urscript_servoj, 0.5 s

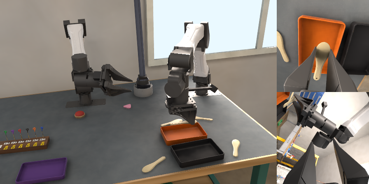R joints 8 -7 143 -44 25 43, 351 -88 1021, 28 96 -1, -69 21 70, 38. L joints 30 35 71 74 91 -59, 428 137 892, 2 2 -100, 100 2 2, 26. Camera 1249 -126 1405, -91 7 -42, 10 99 -4
servoj([0.1447, -0.1272, 2.4876, -0.7717, 0.4278, 0.7552]) # right
rq_move(125) # right
servoj([0.5204, 0.6033, 1.2356, 1.2976, 1.5951, -1.0271]) # left
rq_move(167) # left

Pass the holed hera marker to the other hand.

servoj([0.5252, 0.6285, 1.3299, 1.1993, 1.6048, -1.0007]) # left
rq_move(201) # left
